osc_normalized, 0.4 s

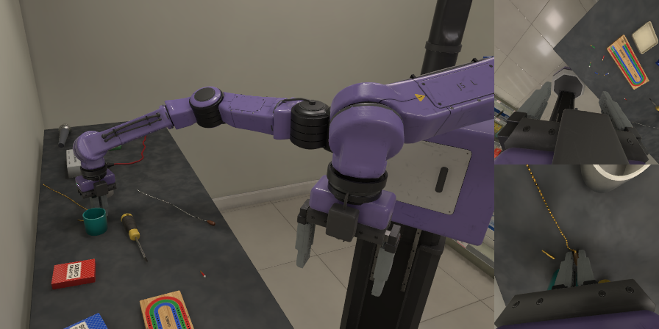R 281 -781 18, 0 1 -100, -93 37 0, 11. L 513 -34 317, 0 0 -100, 0 -100 0, 94. Base. Camera 954 51 683, -79 -42 -45, -48 88 4

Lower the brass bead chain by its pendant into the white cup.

[0.044, 0.010, 0.600, -0.012, -0.020, 0.011, 1.00, 0.001, -0.001, 0.002, 0.000, 0.000, 0.000, -1.00, 0.000, 0.000, 0.000]
